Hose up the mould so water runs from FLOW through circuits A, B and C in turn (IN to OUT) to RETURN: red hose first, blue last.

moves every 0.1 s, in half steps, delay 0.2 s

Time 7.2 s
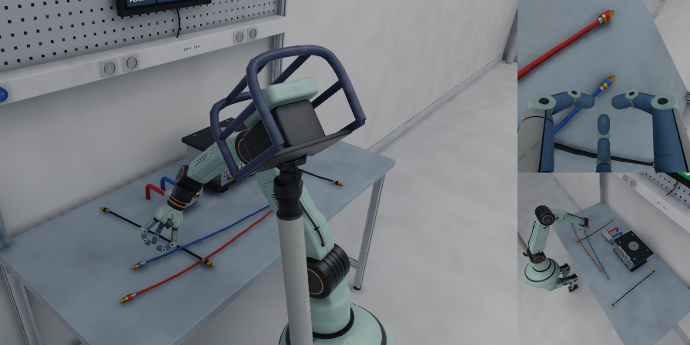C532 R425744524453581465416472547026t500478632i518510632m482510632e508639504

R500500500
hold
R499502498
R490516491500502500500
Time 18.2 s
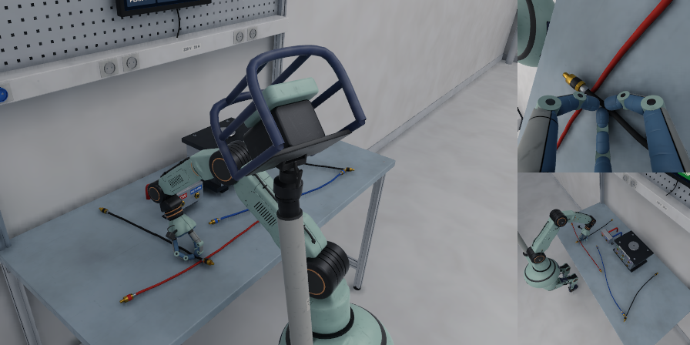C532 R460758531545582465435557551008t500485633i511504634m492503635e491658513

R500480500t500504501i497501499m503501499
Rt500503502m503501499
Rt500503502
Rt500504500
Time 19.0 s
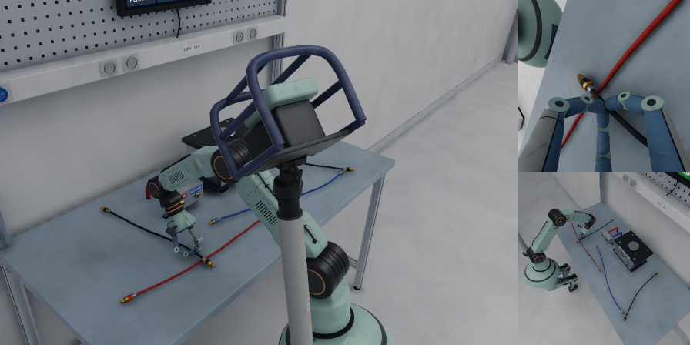C532 R460754531545582465435557551002t500494633i511505634m491504635e492656512

Rt500504496i491495494m509495494
Rt500506495i489494493m512493492
hold
hold
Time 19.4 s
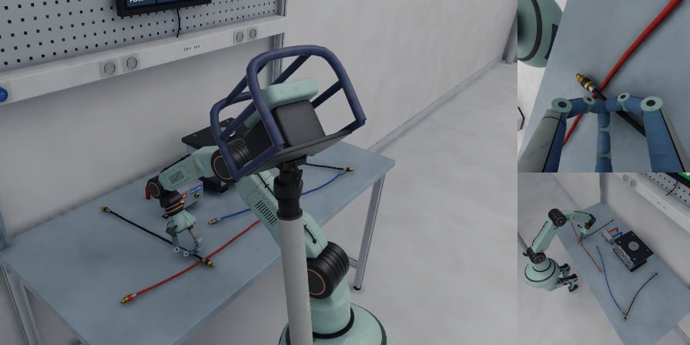C532 R460754531545582465435557551000t500496633i509505633m492505634e492656512

Rt500506495
Rt500505496i492495494m509494493
Ri493496494
Rt500502498i496498497m505497496
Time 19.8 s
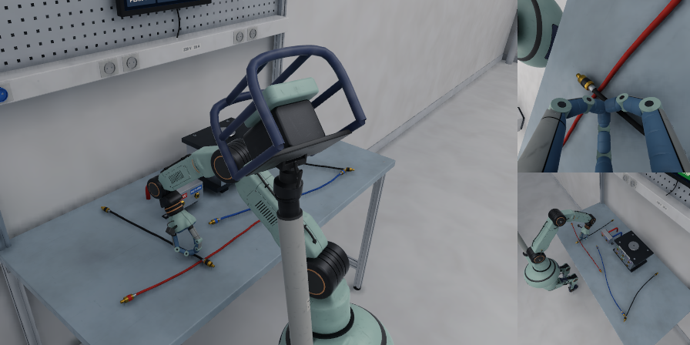C532 R460754531545582465435557551000t500496633i507504634m493504634e492656512

Rt500501498i497499497m504498497
Rt500494499i502502498m498501498
Rt500485500i509506499m490506499
Rt500481502i513508500m487509499
Rt500486500m489507500
Rt500494499
Ri502501500
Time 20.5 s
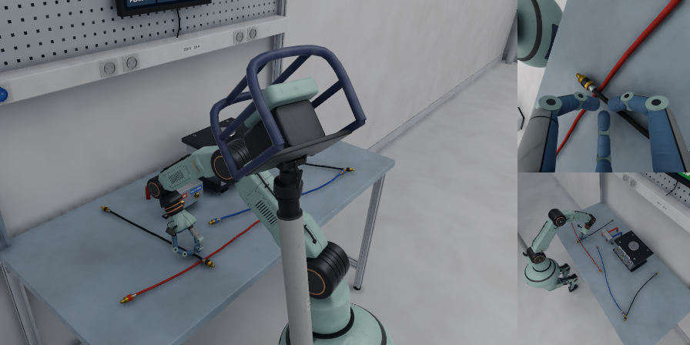C532 R460754531545582465435557551019t500482633i515509632m486509633e492656512

Rm499500500
R503502497t500501500m500499500
R514506489500498500500
R521510485500496500500
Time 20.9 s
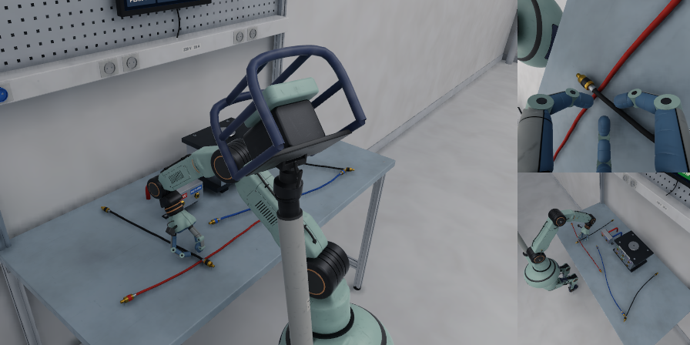C532 R460754531545582465435557551032t500476632i521512633m480512633e492656512

R516518488
R506522495t500505500i496497500m504497500
R501518498
R501512498i496497500m504498500
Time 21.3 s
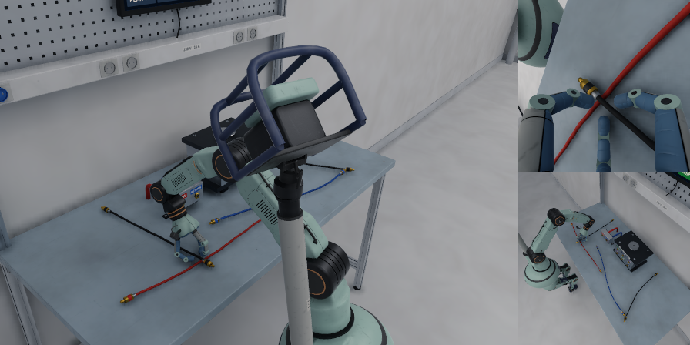C532 R463757528546582466435557550031t500477632i521512633m480512633e493654511

R502510499t500503500i495499500m505499500
R502510499t500503500i495499500m505499500
Rt500503500i495500500
Rt500501500i495500500m505499500
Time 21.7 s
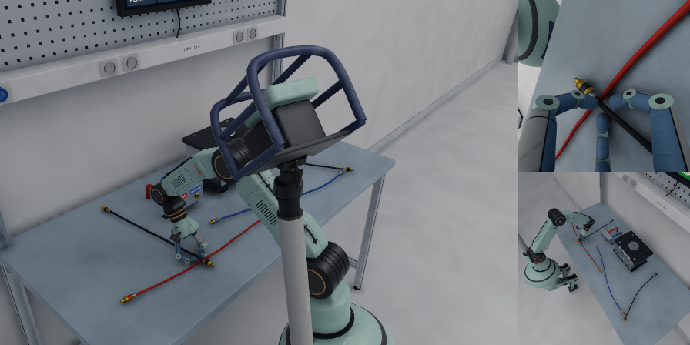C532 R463758528545582466434557550019t500482633i516507632m484507632e492655511

Rt500499500i495500501m505499501
Ri496499501
Ri496499500m505499500
Ri495499500m506499500
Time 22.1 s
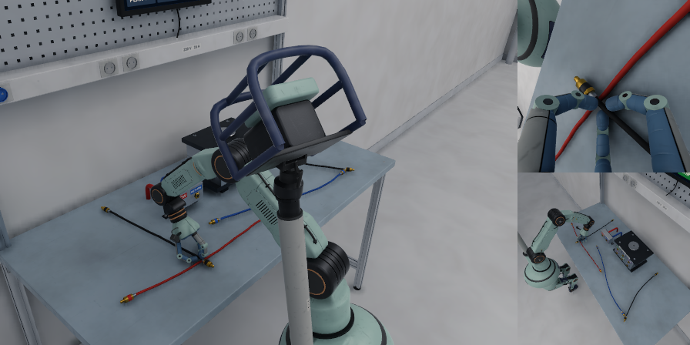C532 R463759528545582466434557550013t500482632i512505632m489505633e492655511

Ri498502500
R502506499t500503499i496501498m504500498
R502502499t500506498i493499496m506499495
R502494499t500508496i490497494m509497493
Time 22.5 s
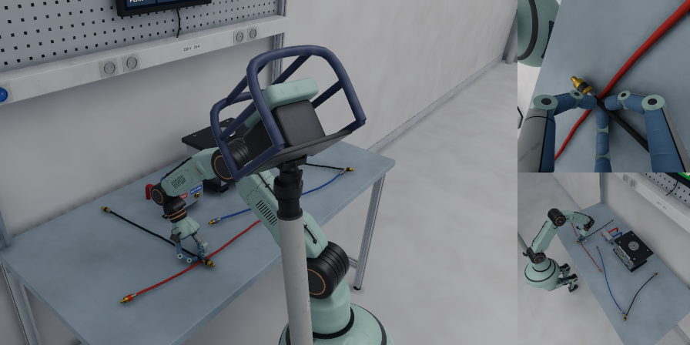C532 R463759528545582466434557550012t500481633i512504633m490503634e492655511

R501480498
R500470500
R500478500t500503499
hold
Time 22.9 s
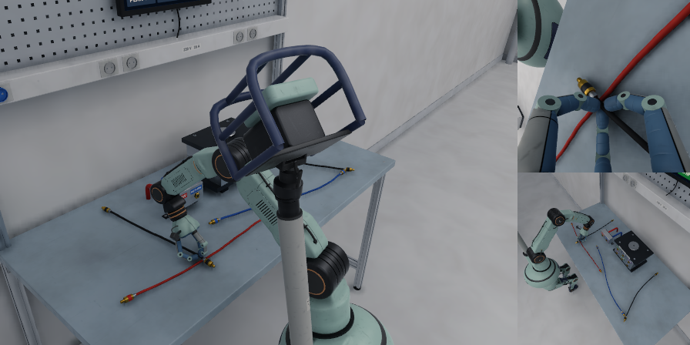C532 R463756528546582466435557550007t500486631i511504632m491503632e493654511

hold
Rt500503498i490497495m509497495
hold
hold
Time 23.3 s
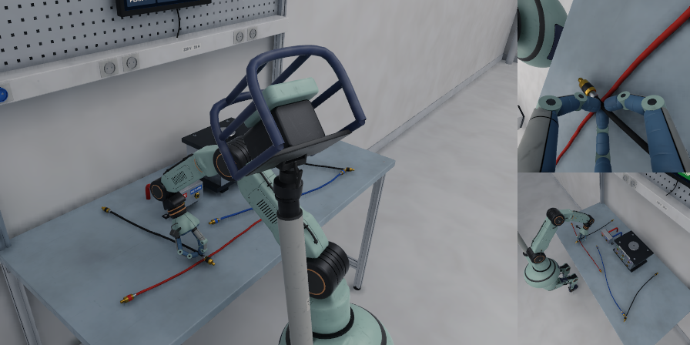C532 R463754528546582466435557550007t500486631i511504632m491503632e494653510

Rm510496494
hold
Rt500504498
hold
